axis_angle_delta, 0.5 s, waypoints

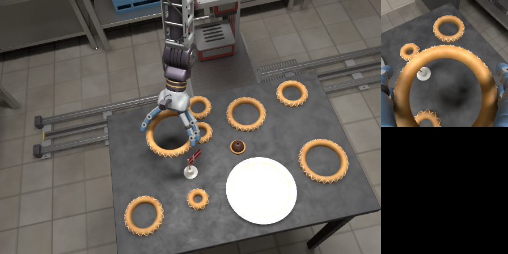R 708 -311 154, 54 -32 -78, -50 -86 1, 126, tips 19 -82 142, 18 82 142, -18 87 139, -18 -85 140. Camera 1222 -245 1075, -49 0 -87, 18 98 -10

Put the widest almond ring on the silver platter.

position: 8.2 10.1 0.4; rotation: 0.02 -0.01 1.00 11.5; thumb: 0.0 0.0 0.0; index: 0.0 0.0 0.0; middle: 0.0 -4.7 1.3; ring: 0.0 4.5 1.2
